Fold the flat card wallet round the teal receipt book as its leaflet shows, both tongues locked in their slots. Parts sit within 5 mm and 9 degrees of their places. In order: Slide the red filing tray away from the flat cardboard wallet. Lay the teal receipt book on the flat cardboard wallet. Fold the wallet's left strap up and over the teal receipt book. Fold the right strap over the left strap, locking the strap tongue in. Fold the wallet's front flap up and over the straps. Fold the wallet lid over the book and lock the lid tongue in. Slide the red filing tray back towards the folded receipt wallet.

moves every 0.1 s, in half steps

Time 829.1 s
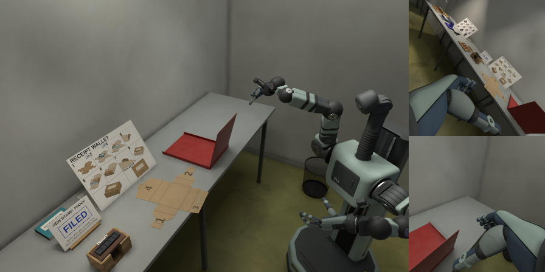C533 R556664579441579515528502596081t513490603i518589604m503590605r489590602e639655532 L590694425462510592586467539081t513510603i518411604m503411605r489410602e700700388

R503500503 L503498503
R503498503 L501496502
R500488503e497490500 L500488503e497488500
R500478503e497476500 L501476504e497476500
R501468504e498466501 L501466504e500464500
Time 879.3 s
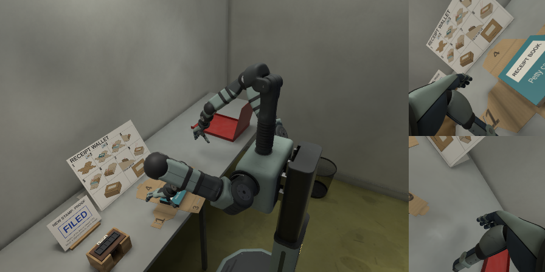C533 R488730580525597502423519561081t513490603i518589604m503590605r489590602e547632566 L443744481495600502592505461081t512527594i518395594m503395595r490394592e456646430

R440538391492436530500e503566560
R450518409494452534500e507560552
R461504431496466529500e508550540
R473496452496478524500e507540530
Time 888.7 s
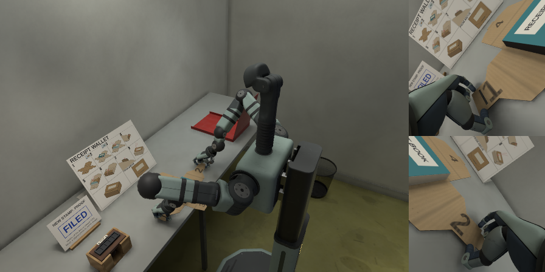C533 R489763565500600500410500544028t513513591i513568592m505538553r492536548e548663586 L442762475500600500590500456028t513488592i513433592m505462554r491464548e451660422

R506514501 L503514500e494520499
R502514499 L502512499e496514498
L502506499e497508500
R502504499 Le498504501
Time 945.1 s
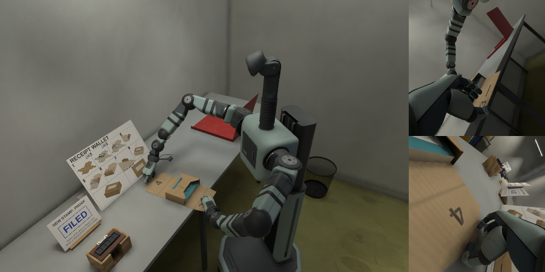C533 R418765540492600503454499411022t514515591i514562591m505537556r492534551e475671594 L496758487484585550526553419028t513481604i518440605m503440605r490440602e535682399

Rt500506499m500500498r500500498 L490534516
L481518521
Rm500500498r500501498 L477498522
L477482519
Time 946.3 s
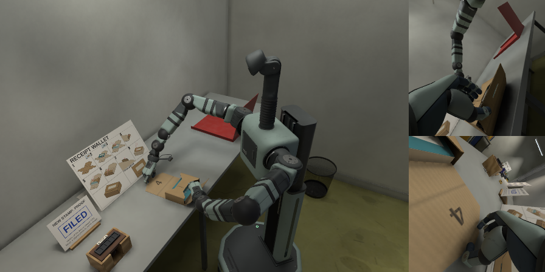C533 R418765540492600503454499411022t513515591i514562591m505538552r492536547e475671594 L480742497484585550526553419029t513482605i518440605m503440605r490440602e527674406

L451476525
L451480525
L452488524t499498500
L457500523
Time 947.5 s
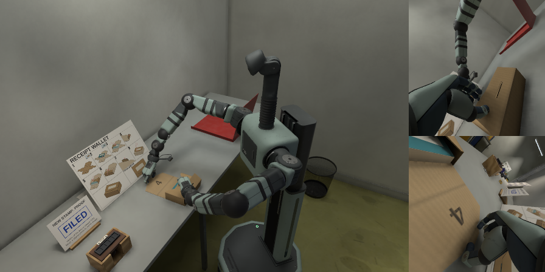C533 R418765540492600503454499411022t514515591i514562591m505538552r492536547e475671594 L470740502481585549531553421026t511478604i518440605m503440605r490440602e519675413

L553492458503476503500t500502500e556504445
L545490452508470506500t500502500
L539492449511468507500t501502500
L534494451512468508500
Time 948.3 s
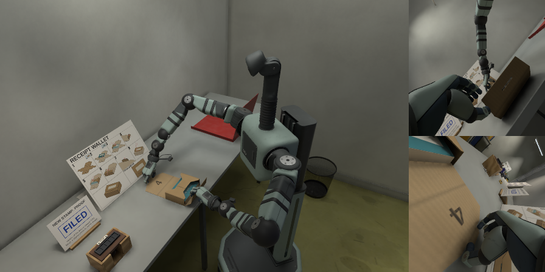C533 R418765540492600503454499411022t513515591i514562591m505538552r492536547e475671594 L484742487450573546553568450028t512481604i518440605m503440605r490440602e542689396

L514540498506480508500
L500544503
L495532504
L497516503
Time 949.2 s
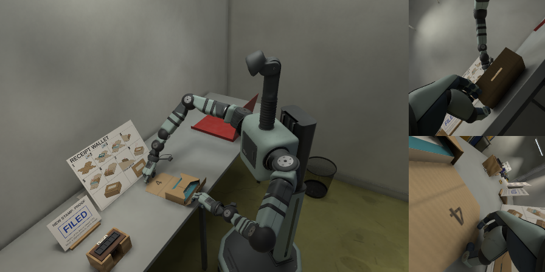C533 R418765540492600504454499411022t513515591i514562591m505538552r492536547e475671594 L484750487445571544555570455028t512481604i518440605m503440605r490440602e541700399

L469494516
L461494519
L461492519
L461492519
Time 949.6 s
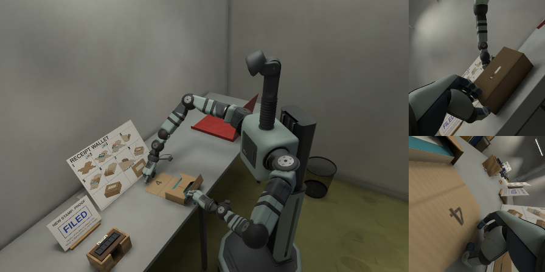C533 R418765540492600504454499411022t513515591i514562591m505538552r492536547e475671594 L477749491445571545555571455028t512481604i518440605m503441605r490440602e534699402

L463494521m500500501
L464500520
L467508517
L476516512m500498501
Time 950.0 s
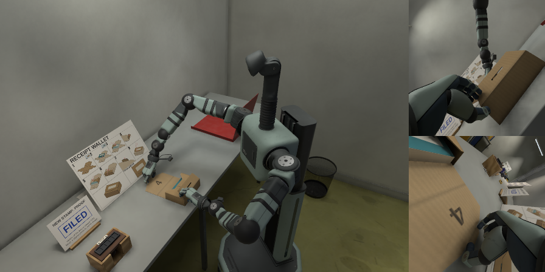C533 R418765540492600504454499411022t513515591i514562591m505538552r492536547e475671594 L469749495445571545555571455027t512481604i518440605m503443605r490440602e528699407

L488518507
L495514504
L498510501m500498501
hold
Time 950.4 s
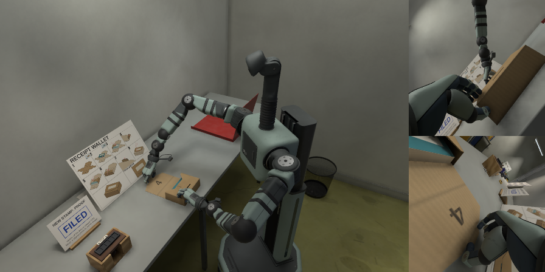C533 R418765540492600504454499411022t513515591i514562591m505538552r492536547e475671594 L467751496445571545554571455029t512481604i518440605m503439606r490440602e527701408

hold
L501504502
hold
Rt500507498i502491497m500500501 Lt500499501m500501500
R506492501501500502500t500511497i502488496
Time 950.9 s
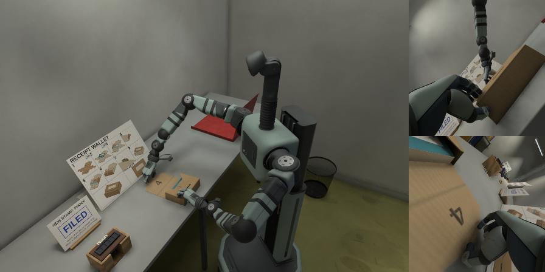C533 R418765540492600504454499411022t513515591i514562591m505538553r492536547e475671594 L467751496445571545555571455029t512482605i518440605m503439606r490440602e527701409

R506482501504500505500t500513496i502486495
R507472499502500506500
R509468498504500507500 Lm500502499
R512458495509500514500e512474511
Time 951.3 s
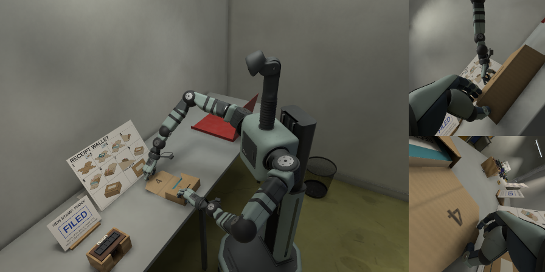C533 R419759541486599507454500411022t513515591i514562591m505538553r492536547e477667596 L467751496445571545555571455029t512482605i518440605m503439606r490440602e527701408

R515448493512498521500
R521442488515498527500 Lt501499499m500503499
R525444487516500528500
R528446484516500528500 Lm500504499
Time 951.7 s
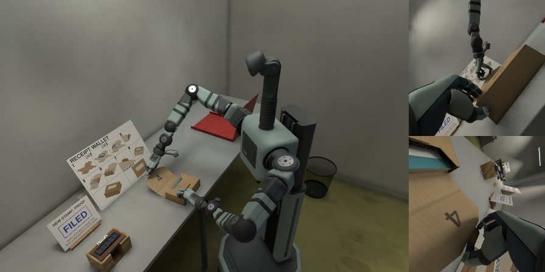C533 R422748539467593517454500411022t513515591i514562591m505538553r492536547e481659598 L467751496445571545555571455030t513482604i518440605m503439605r490440602e527701409

R531450482516500531500
R536452480516500531500 Lt500495500i500502500m500502500r500503500
R539454481518500531500t502508498i501494499m500500499 Lt500493499i500504500r500505500
R540458479518500531500t501492503i499504505m500498509r500498509
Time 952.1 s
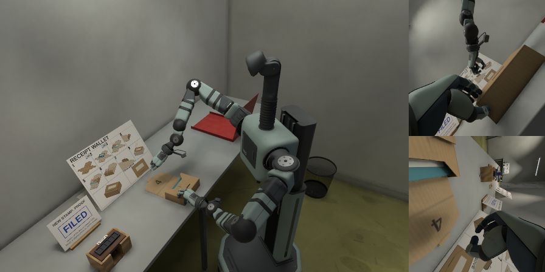C533 R429738536447580527454500411001t514529587i516548587m505538553r492536547e483651596 L467751496445571545555571455028t513480604i518441606m503438606r490444602e527701409

R531470484512500524500t501494503i499504505 Lt500493499i500504499m500503499r500503500
R515486493t500497502 Lm500504499
Rt500502501r500500502 Lt500496499
Ri500499500 Lt500498500i500502500m500502500
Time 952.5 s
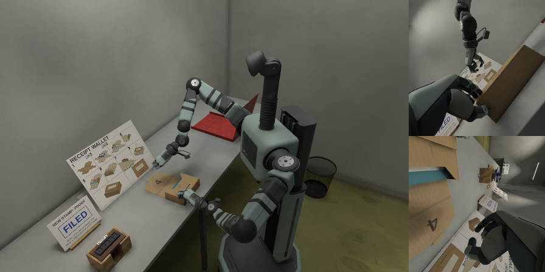C533 R431735534441575530454500411007t515525590i515552592m505536562r492534556e483648592 L467752496445571545555571455025t513479604i518442605m503440605r490446602e527701409

Rt500504499i501495498m500500499r500500499 L501500502
Rt501509496i502491495m500500497r500500497
R503498500t501511495i502490495
Ri501494497m500500497r500500498
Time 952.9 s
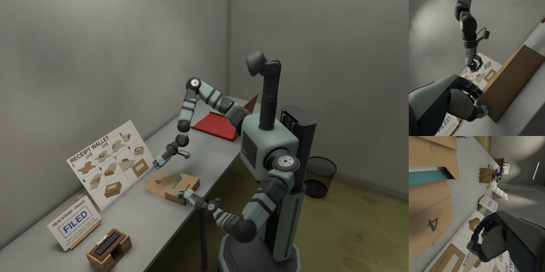C533 R431735534441575530454500411000t515533587i517543587m505536559r492534553e483648592 L467751496445571545555571455026t513479605i518442605m503440605r490446602e527701409

Rt501505498m500500497r500500498
R495506504498500494500t499492503i498510504m500500504r500500503 Lt500499500
R485520510492500484500t499488504i498514504 Li500501500
R477532514487500475500t498487502i497515503
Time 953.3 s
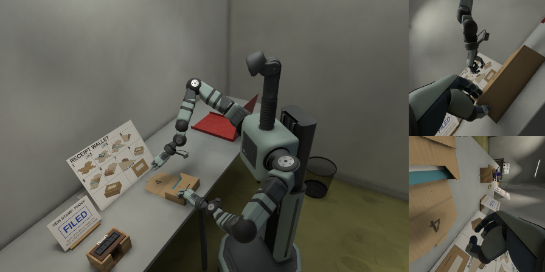C533 R429738535448581527454500411007t515526590i515554591m505536562r492534555e483649594 L467751496445571545555571455026t513479605i518442606m503440605r490446602e527701409

R474536516483498470500t499487501i498513501 Lt500500499
R473534517483498470500t499487502i498511500 Lm500501500
R473534517484500469500t499489502i499511501
R473534515486500470500t499490504i499509504 Li500500499
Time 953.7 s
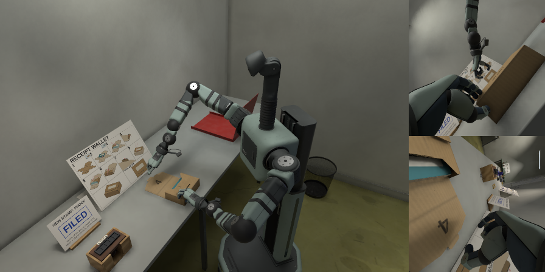C533 R424746538468593517454500411029t513511592i513569592m505536563r492534556e482655598 L467751496445571545555571455026t513480604i518442606m503440605r490446602e527701409

R473536515484500472500
R474536516483500470500
R474536516483498470500 Li500501500
R479528512488498476500 Lt500496500i500502500m500501500
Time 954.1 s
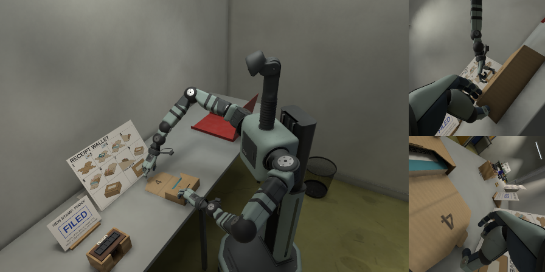C533 R419754541489599505455500411036t513506595i512573596m505536563r492534556e479663597 L467751496445571545555571455026t513480604i518442605m503440605r490446602e527701409

R491514508 Lt500495500i500503500m500502500
R500502500497500497500 Lt500496500i500502500
R504498499 Lt500498500i500501500m500501500
Lt500499500
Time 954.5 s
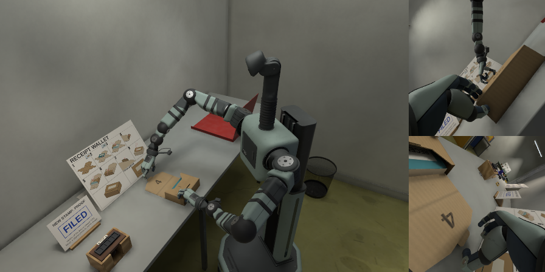C533 R418755541492600504455500411036t513506595i512573596m505536563r492534556e478665596 L467752496445571545555571455025t513479604i518442605m503440606r490446602e527701409

hold
Lt500500499
R502506499 Li499500500
R502520499 Lt500501500
R500530500 Li501500500
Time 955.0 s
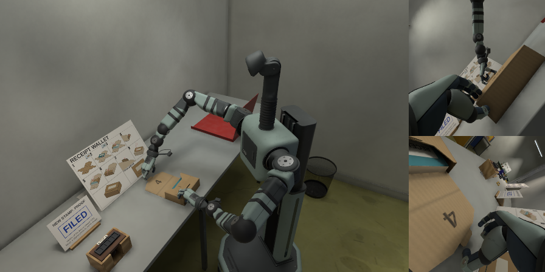C533 R418758541492600504455500411036t513506595i512573596m505536563r492534556e477666596 L467752496445571545555571455026t513480604i517442605m503440606r490446602e527701409

R501530502 Li501500500
R503524500
R503518500
R502510499
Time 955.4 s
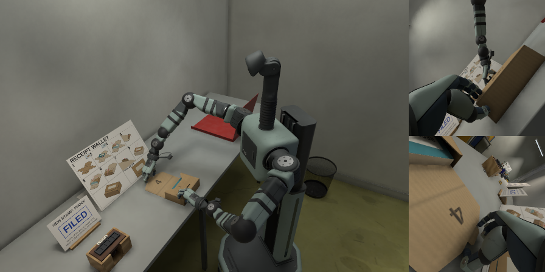C533 R418763541492600504455500411036t513506595i512573596m505536563r492534556e476669595 L467752496445571545555571455027t513480604i518441605m503440606r490446602e527701409

R502506499
hold
hold
R503504500t500502498i500498497
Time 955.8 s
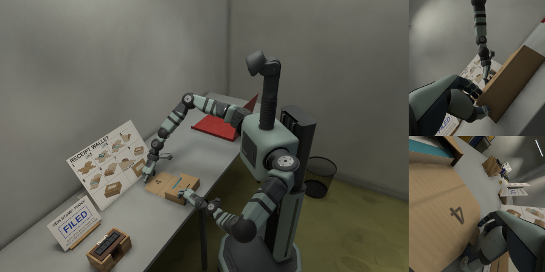C533 R418764541492600503455499411036t513506594i512572595m505536563r492534556e476670594 L467751496445571545555571455027t513480604i518441605m503439606r490446602e527701409

Rt501506496i501494496
R501506502t501510497i501491497
R500504500t501511498i501490499
R502504499t501510499i501490500
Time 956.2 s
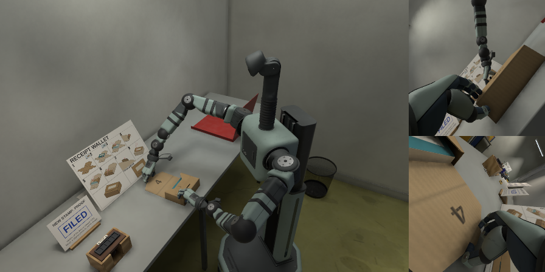C533 R418765541492600503455499411022t513515591i513564592m505536563r492534556e476671594 L467752496445571545555571455027t513480604i518441605m503439606r490446602e527701409

Rt501507500i500499500
R504506502t500500499i500498499m500500499r500500499
Rt500503498i501495498m500500497r500500497
Ri501494498
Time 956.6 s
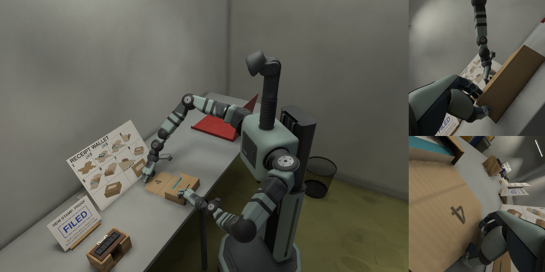C533 R417765541492600503455499411022t513515590i514563591m505536561r492534554e475671594 L467752496445571545555571455027t513480604i518441605m503439606r490446602e527701409

Rt500505499i501493499m500500497r500500498
Rm500500497r500500498
Rr500500498
Rt501505499m500500497r500500498
hold
R504502502t501506499i501493499m500500497r500500498
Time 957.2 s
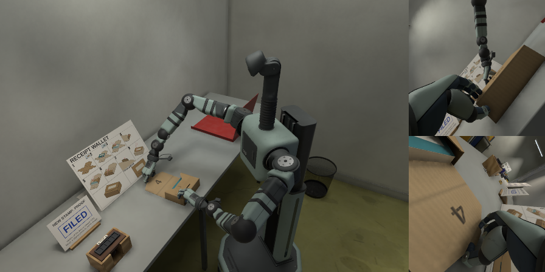C533 R417765541492600503455499411022t513515590i514563591m506536556r492534551e475671594 L467752496445571545555571455027t513480604i518441605m503439606r490446602e527701409

R504492502503500503500t501510498i502489497
R506482501504500505500t501512497i502488496m500501498r500501498
R506472501504500505500t501513497i502487496
R507468499504500507500m500501499r500501499e508482509
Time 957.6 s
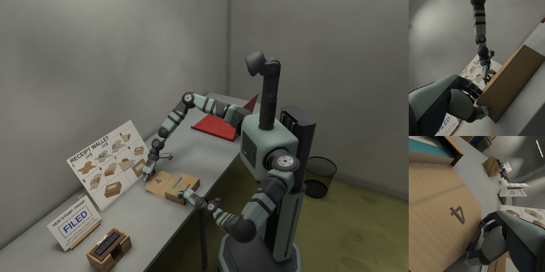C533 R418762541489599505455500411021t513516590i514562591m505537554r492535548e476668595 L467752496445571545555571455027t513480604i518441605m503439606r490446602e527701409

R509458495507502515500r500501499e513472513
R514448491512500524500e515466511
R519442489515500527500 Lm500501500
R524444488516500528500
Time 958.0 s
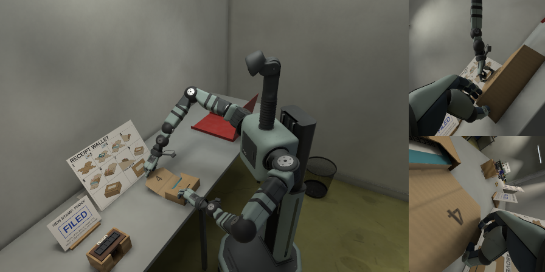C533 R420752540475596512455500411022t513516591i514562591m505538553r492536547e480661598 L467752496445571545555571455027t513480604i518441605m503439606r490446602e527701409

R527446485516500528500
R530448483516500531500
R536452480516500531500
R539456481516500531500
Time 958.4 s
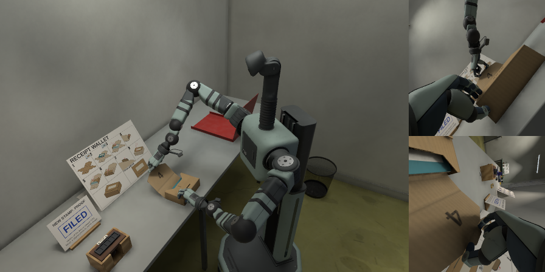C533 R425741538454586523455499411022t513516591i514562591m505538553r492536547e483653598 L467752496445571545555571455027t513480604i518441605m503439606r490446602e527701409

R542460478517500530500
R543462477517500530500
R543468477514500530500
R540474479512500527500
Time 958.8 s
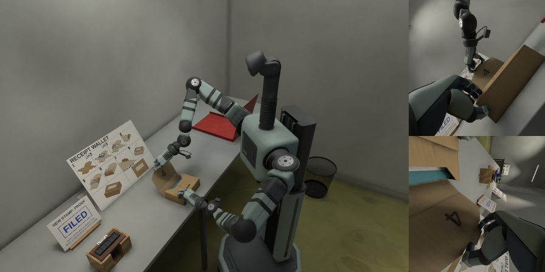C533 R433733534436570532455500411022t513516591i514562591m505538553r492536547e483646589 L467752496445571545555571455027t513480604i518441605m503439606r490446602e527701409

R528482484510500518500
R515488490505500509500
hold
Lt500501500i500499500r500494500
